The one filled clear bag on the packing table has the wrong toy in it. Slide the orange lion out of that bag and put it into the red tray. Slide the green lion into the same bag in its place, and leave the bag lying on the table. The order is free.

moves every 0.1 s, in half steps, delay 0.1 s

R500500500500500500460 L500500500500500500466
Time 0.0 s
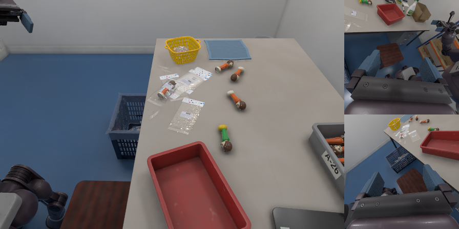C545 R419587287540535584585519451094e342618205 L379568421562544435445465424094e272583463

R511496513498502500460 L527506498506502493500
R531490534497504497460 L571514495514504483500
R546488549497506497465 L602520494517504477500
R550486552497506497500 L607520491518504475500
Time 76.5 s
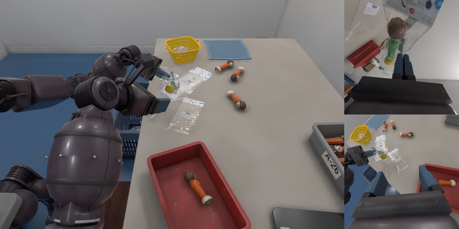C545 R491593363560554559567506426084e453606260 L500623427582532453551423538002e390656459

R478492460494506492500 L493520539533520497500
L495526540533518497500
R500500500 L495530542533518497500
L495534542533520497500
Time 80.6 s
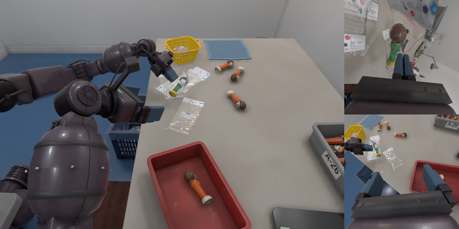C545 R487591356565553555564500423094e453605253 L507637443565559452549419468002e396641465

hold
hold
hold
hold
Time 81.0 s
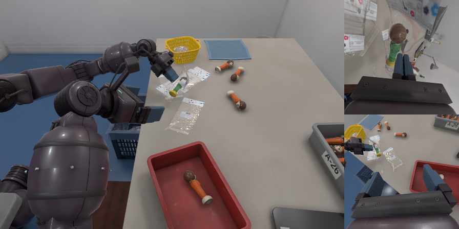C545 R487591356565553555564500423094e452605253 L507637443566559452549419468002e396641465

L486504509492500490500e479532493
L471508520484500478500
L463512527481500473500
L463508527484500472500
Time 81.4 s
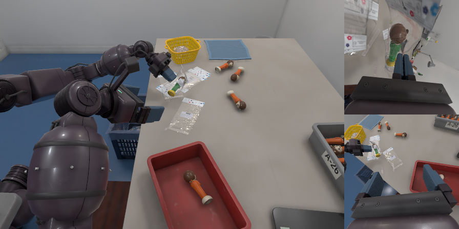C545 R487591356565553555564500423094e452605253 L504638445570551449542414472002e391648464

L463506527484500472500
L463508527481500473500
L463510527481500473500
L466508525483500474500
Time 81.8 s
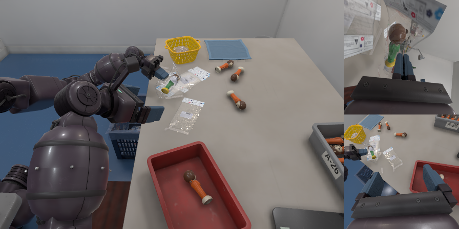C545 R487591356565553555564500423094e452605253 L496639451578529444524404484002e382661459

L478504516489500483500
hold
hold
hold
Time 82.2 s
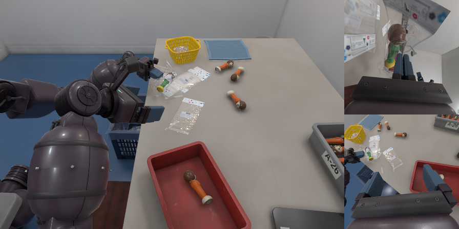C545 R487591356565553555564500423094e452605253 L491640454581514443511401492002e378668454

L502514498497500503500
L505528497497498505500
L507534495496498507500
L505530497496498507500e502508492
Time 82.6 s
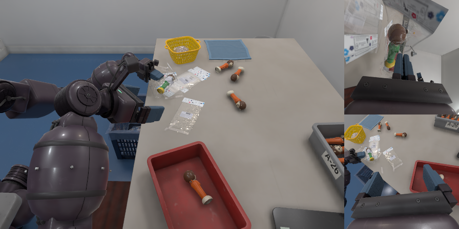C545 R487591356565553555564500423094e452605253 L491643454581515443513401493002e378668454

L505524497502498511500e502500498
L505520497507500514500e500488510
L503518497509500516500
L502516498507500514500
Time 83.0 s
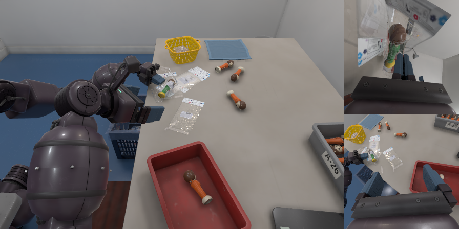C545 R487591356565553555564500423094e452605253 L492649453580522444521403492002e378668454

L502510498504500509500
hold
hold
hold
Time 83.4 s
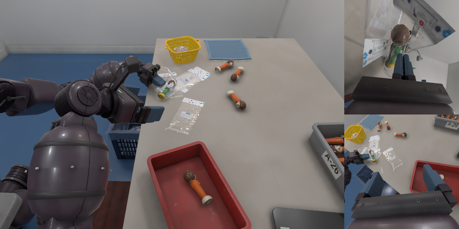C545 R487591356565553555564500423094e452605253 L493651453578529445528405489002e378665456

L500500500500500500526
hold
hold
hold
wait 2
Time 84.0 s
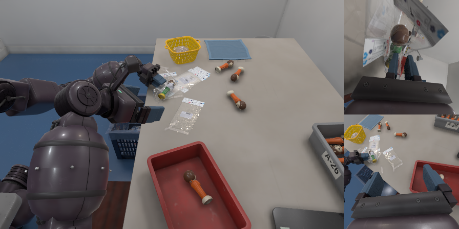C545 R487591356565553555564500423094e452605253 L493651453578529445528405489026e378665456

hold
hold
L498500502
L490500506
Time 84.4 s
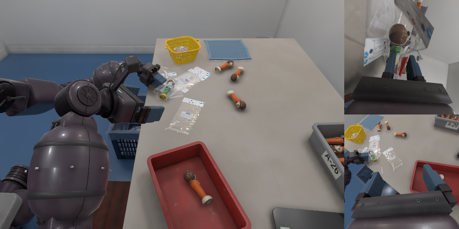C545 R487591356565553555564500423094e452605253 L493651453578529445528405489028e378665456

L481500512
L476500517
L476500517
L478500517
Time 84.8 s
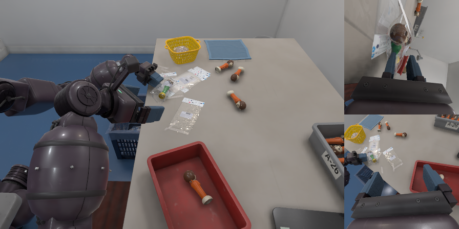C545 R487591356565553555564500423094e452605253 L489651455578529445528405489028e375665457

L478500517
L476500517
L475498519502500500540
L475490519506500499540
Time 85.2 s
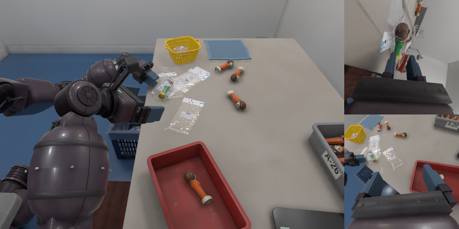C545 R487591356565553555564500423094e452605253 L483651459578529445528405489028e370665458

L473476519511500498540
L471450520519502498540e483474523
L468430525530502496540
L468422525534502495540
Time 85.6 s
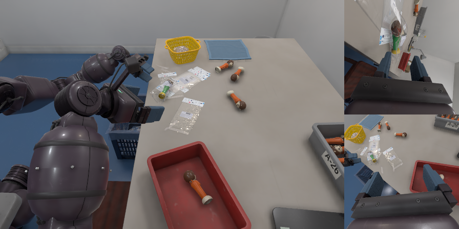C545 R487592356565553555564500423094e452605253 L477643464578535448527406478055e366662461

L466420525534502495532
L466420525535502498500
L470426524533502497500
L482452514519500498500e497474514
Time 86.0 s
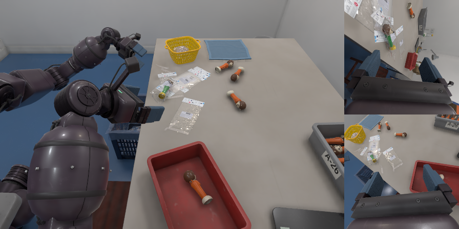C545 R487591356565553555564500423094e452605253 L470626469578545457524415454094e361650469

L495484505506500499500
R502502500
hold
hold
